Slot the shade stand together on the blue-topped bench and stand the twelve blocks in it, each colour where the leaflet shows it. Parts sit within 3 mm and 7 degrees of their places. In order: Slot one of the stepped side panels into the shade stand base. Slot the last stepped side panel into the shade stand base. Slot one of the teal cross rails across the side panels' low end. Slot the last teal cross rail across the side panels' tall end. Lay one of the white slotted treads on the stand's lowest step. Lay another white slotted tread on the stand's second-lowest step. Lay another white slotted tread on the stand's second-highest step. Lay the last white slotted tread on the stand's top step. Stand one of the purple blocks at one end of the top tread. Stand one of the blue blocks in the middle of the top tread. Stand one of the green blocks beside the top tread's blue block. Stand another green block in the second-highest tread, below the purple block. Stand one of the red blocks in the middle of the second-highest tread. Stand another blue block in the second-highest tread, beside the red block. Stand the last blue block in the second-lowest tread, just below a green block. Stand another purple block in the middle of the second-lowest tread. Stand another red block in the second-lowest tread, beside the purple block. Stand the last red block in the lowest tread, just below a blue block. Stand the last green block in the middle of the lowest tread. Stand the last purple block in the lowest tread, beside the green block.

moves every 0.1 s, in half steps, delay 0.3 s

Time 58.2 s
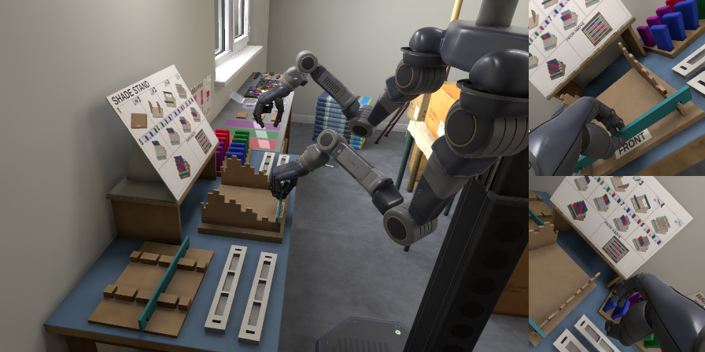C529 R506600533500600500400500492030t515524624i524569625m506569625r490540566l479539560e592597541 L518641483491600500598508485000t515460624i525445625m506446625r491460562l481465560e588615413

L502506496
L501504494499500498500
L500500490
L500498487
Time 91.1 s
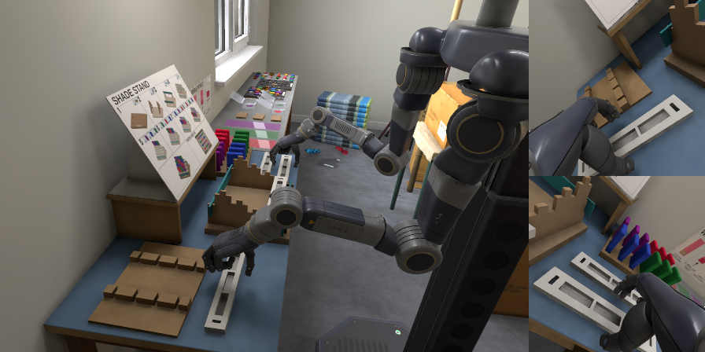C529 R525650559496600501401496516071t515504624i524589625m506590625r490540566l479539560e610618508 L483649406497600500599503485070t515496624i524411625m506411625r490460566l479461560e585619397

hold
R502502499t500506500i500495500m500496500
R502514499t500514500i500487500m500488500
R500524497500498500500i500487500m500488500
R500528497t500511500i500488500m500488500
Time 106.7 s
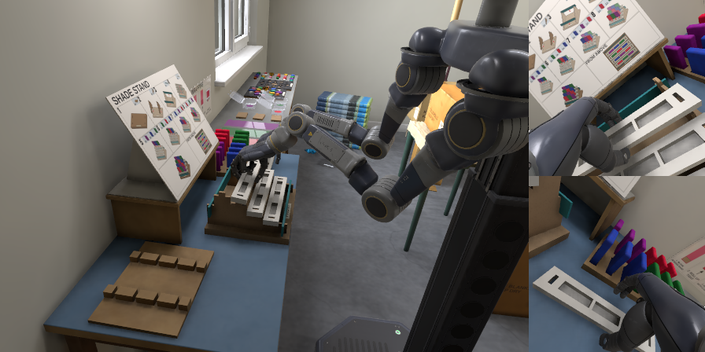C529 R507650565497600501401496515070t515504624i524589626m506589625r490540566l479539560e602611526 L490627484484599501597516485039t515481624i524427626m507427625r490457556l481464558e576606425

L504504499500500497500
L506502495
L506502498
hold
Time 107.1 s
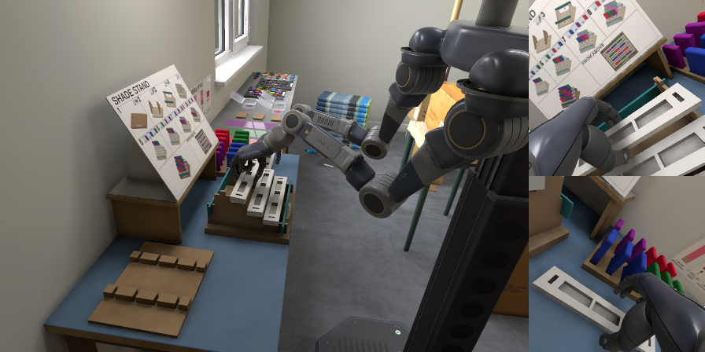C529 R507650565497600501401496515070t515504624i524589626m506589625r490540566l479539560e602611526 L490627486486599500598514485039t515481624i524427626m507427625r490457556l481464558e575605427

L504500502
L504500505
L501498504
L497498500
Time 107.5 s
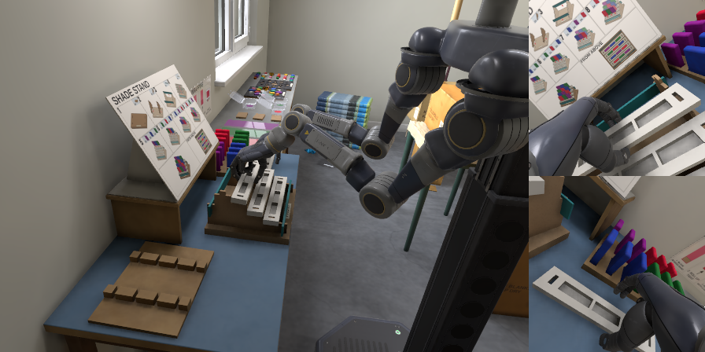C529 R507650565497600501401496515070t515504624i524589626m506589625r490540566l479539560e602611526 L490628486487599500598513485039t515481624i524427626m507427625r490457556l481464558e575605427

L496498495500500497500
L495498494499500493500
L498500494501500489500
L499502496504500489500
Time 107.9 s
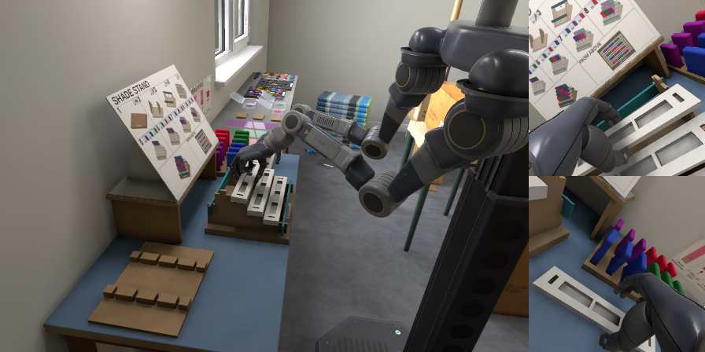C529 R507650565497600501401496515070t515504624i524589626m506589625r490540566l479539560e602611526 L490628487487599500598512485039t515481624i524427626m507427625r490457556l481464558e575604428

L502506496502500493500
L502508496
L503506498
hold
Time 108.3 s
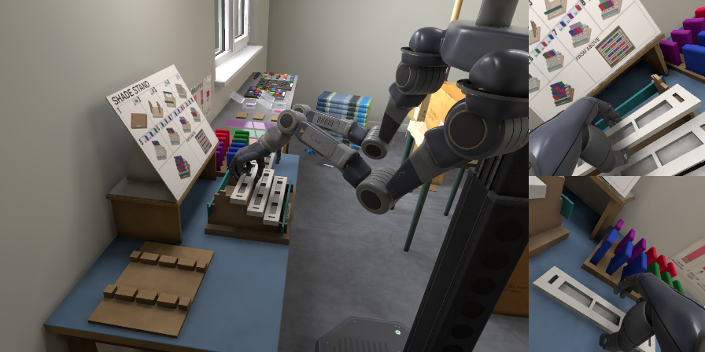C529 R507650565497600501401496515070t515504624i524589626m506589625r490540566l479539560e602611526 L490629486495600501599505485039t515481624i524427626m507427625r490457556l481464558e573603429

hold
hold
R502506496500498500500t500509500i500494499m500492500 Lt500492499i500503500m500504499l500501501
R502514496t500512500i500490499m500488500 Lt499500500i500501500m500501500l500499500
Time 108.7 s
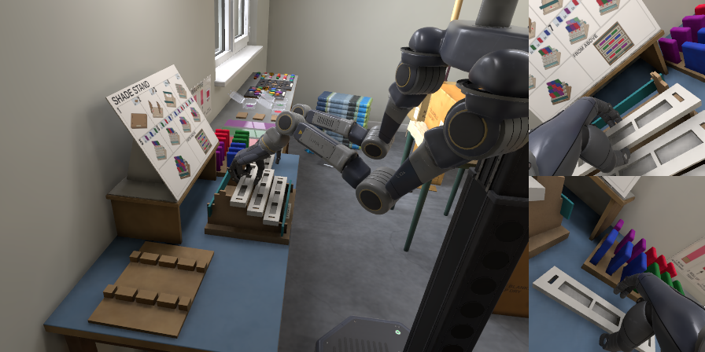C529 R507650565497600501401496515070t515504624i524589626m506589625r490540566l479539560e602611526 L490630486496600501599504485039t515481624i524427626m507427625r490457556l481464558e573603429

R500522497t500512500i500489500m500488500 Lt500502500i500499500m500499500l500499500
R500524497t500510500i500489500m500489500 L500494497t500503500i500497500m500497500l501500500
R500520497t500508499i500495500m500496499r500500499l500501499 L500478497t500503500i500496500m500496500
R503512498t499500500i500498500m500498500r500501500l500501500 L502462493t500507500i500491500m500492500r500501502l500499500
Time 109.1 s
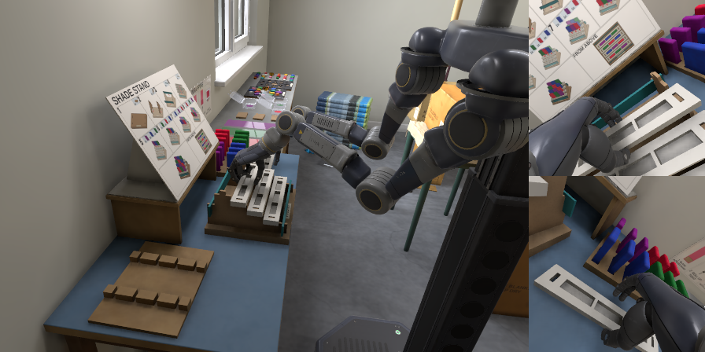C529 R507652565497600501401496514053t515513624i524581625m506580625r490540566l479539560e602611525 L490630486496600501599505485041t514483624i524426626m507426626r490457556l480464559e573603429

R503506498t501510498i500495499m500495499r500500499l500500499 L505460471m500493500r500502506
Rt502526493i499486497m499486496r500500498l501500498 L508466443502502499500t501504500r500501504l499497501
Rt504541485i498479494m499479492r500500497 L508476415500504497500r500503504
Rt504537487i498481495m499481493r500500497l501501497 L508482400499504498500r500501504
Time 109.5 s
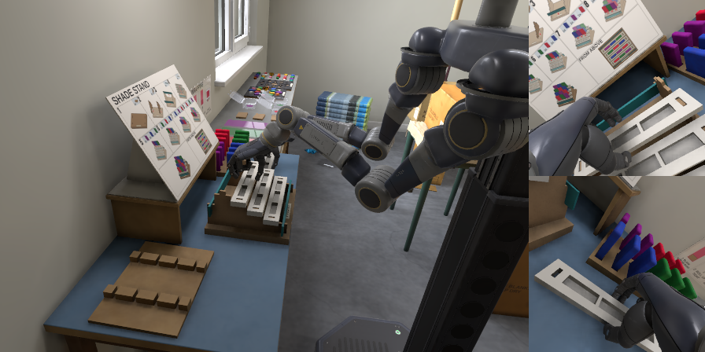C529 R507657565497600501401496514042t515518624i524575625m506575625r490540566l478539559e602611524 L490625485496600501599505485053t514488624i524419626m507420626r490457557l480464559e573602430

Rt504535488m500481494r500500497 L506486394499504498500r500501504l500499500e513526465
R502496499t503531490i498483496m500483495r500500497l500500498 L502486392499506498500t500499500r500500502
R502482499t503526493i498486497m500486496r500500497l500500498e501494512 L497488393499506498500r500500502
R500462497t502521495i499488498m499488497r500500497l500500498 L495490392499504498500
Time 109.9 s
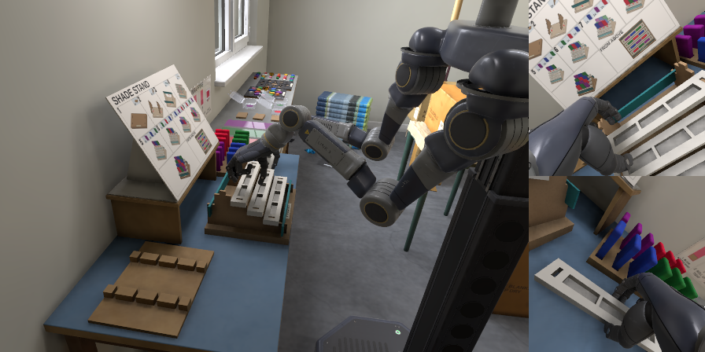C529 R507657565497600501401497514038t515521624i524573625m506573625r490540562l479540556e602611524 L491620466496600502598504482059t515490624i524416626m507417626r490460563l479462560e575608423

R499434496t502516497i499491499m499491498l500501498 L495490392499504498500
R498412491t501513497i499492499m500492498r500501498l500501498 L495490392499506498500
R495400484t501511498i499494499m500494498r500501498l500501498 L493492394499506498500
R492400473t500510498i500495499 L493494394499504498500
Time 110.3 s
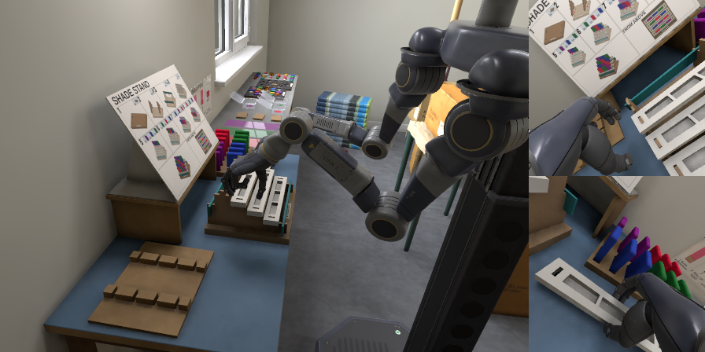C529 R507652564497600501401497514039t515520624i524573625m506573625r490540559l479540554e602611526 L490618443497600501598503478058t515490624i524416626m507417626r490460566l479461560e576612415

R486406460t500514498i500493499m500493498r499501499l500501499e481478528 L492496392500504500500
R481414444t501519496i499491498m500491497e477480526 L493498391502504499500
R478432426t501521495i499490498m500490497r500502499e473488514 L495498392500506497500
R475452410497500500500e470494501 L493496394499506498500
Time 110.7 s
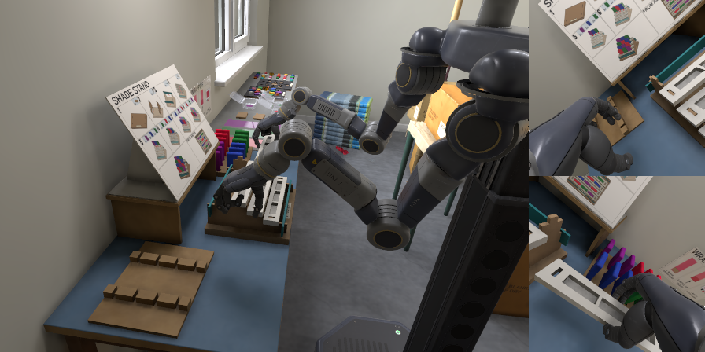C529 R505630560496600501401496514040t516519624i524573625m506573625r490541557l478541551e600608530 L488616419498600501597502474058t515490624i524416626m507417626r490460566l479461560e573614409

R475468403e469498493 L495496392499504498500
R475480400500502500500t501520496e469500489 L495492392500504500500
R474484398e464498490 L496490394500506500500
R472482400 L496490401499506498500
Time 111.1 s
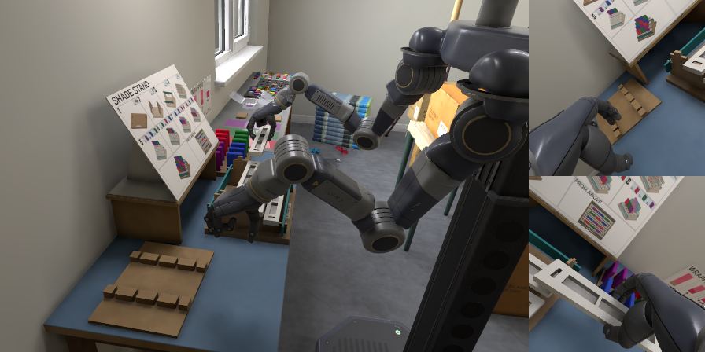C529 R499617544496600500401496514039t515519624i524573625m507573625r490543556l478542551e595605533 L486616396499600501596501470058t515490624i524416626m507417626r490460566l479461560e567613405

R470486399t502519496i499491498 L496498424
R470492399t502518497i499492499m499491498 L499506450
R468498401 L502506476
R468502403m499492498e447486481 L502502493498500501500
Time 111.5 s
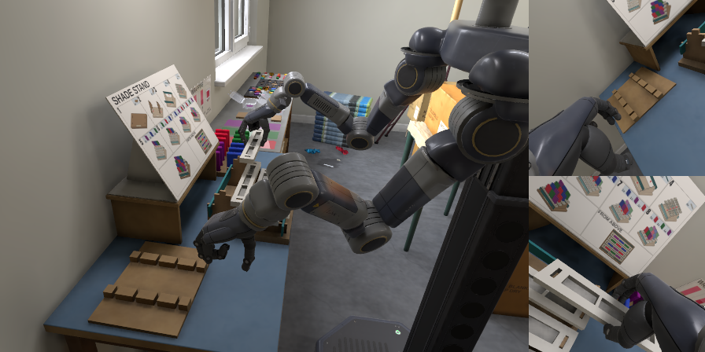C529 R493614522497600501401497515039t515519624i524573625m507573625r490543556l478542551e587605530 L484614374500600501594500467058t515490624i524416626m507417626r490460566l479461560e556609400

R469504405t501517497e447484481
R471502411t500515497i499492499e449484477 Le496496508
R477506434t500514497i499493498m500493498
R482510461t500513497
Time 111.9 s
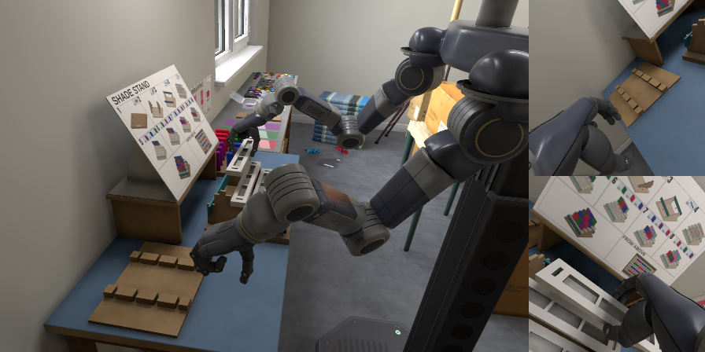C529 R485614500497600501401497515039t516519625i524573626m506573625r490543556l478542551e576603526 L484615369500600500594500466058t515490624i524416626m507417626r490460566l479461560e554608397

R492508483t500512498i500494499m500494499
Rt501515497i500493499m500493498
Rt501520496i499491499m500491497
hold
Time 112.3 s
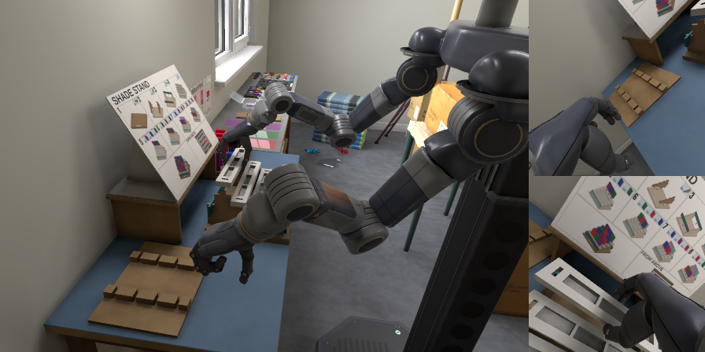C529 R480616487497600501401497515040t515519624i523573625m506573625r490543556l478542551e567600522 L484615369500600500594500466058t515490624i524416626m507417626r490460566l479461560e554608398

Rm500490497
Rt501518496
Rt501517497m500491498
R501498502i500492498m500492498 L501498502
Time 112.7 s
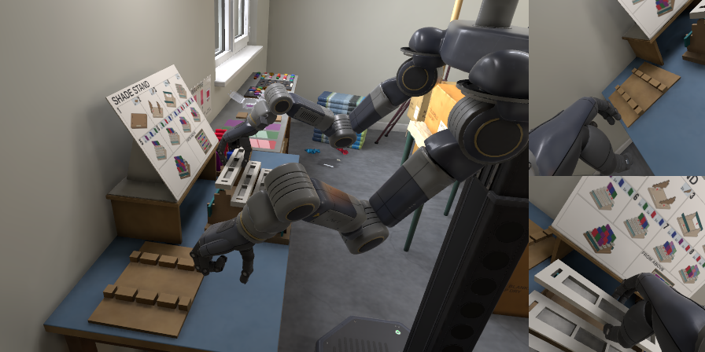C529 R480616487497600501401497515039t515519624i523573626m506573625r490543556l478542551e567600521 L484615370500600500594500466058t515490624i524416626m507417626r490460566l479461560e554608398

Rt501516497
Rt501515498i499493499
Rm499493498 L503500500
Rt501515497
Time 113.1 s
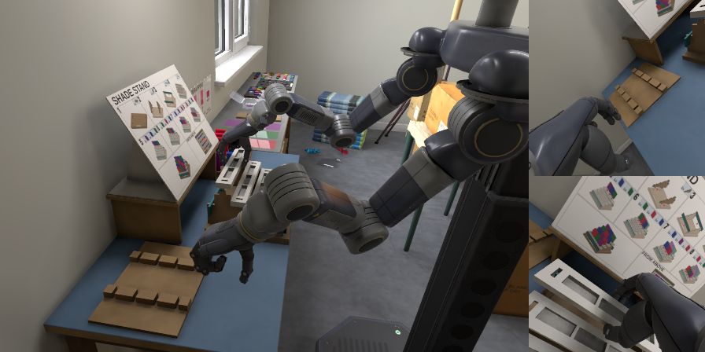C529 R480616487497600501401497515039t515519624i524573626m507573625r490543556l478542551e567600522 L484615370500600500594500467058t515490624i524416626m507417626r490460566l479461560e554608398

Rl502498504
hold
Rl502498504
Rl502497503
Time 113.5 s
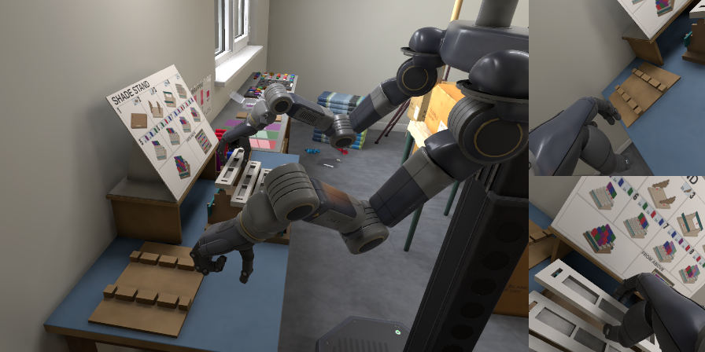C529 R479616488497600501401497515039t515519625i523573626m506573625r490543556l478542551e567600522 L484615370500600500594500466058t515490624i524416626m507417626r490460566l479461560e554608398

Rt500514498l502497503
Rl502497503
hold
hold
hold
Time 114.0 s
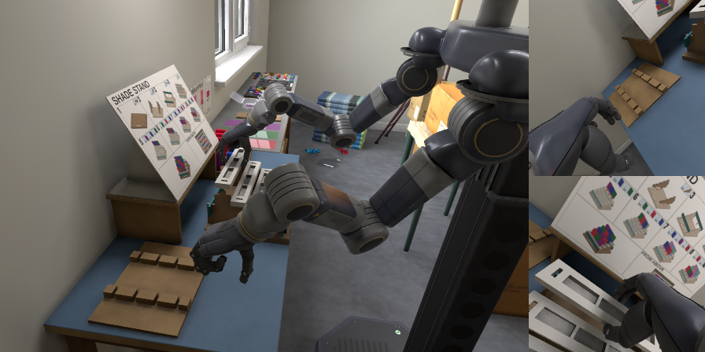C529 R479616488497600501401497515040t515519624i523573626m506573625r490543556l481537557e567600522 L484615370500600500594500466058t515490624i524416626m507417626r490460566l479461560e554608398

hold
R503502500501500504500
R504506502499500508500
R504510502497500510500
R502510503499500511500
R502508503499500511500
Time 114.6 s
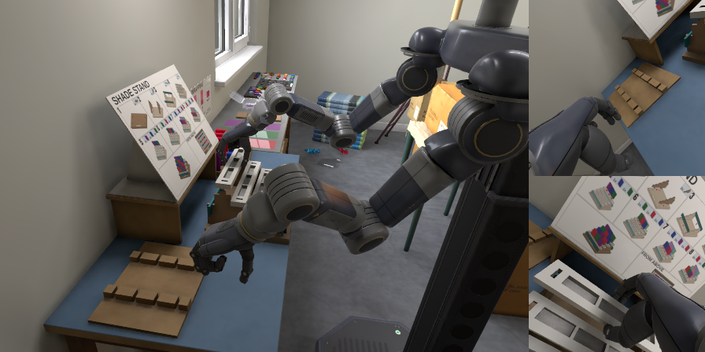C529 R479617488495600501401495515040t515518625i523573626m506573625r490543556l481536558e568601521 L484615370500600500594500466058t515490624i524416626m507417626r490460566l479461560e554608398

R502508503499500511500
R503506500
R503504498
R500500497
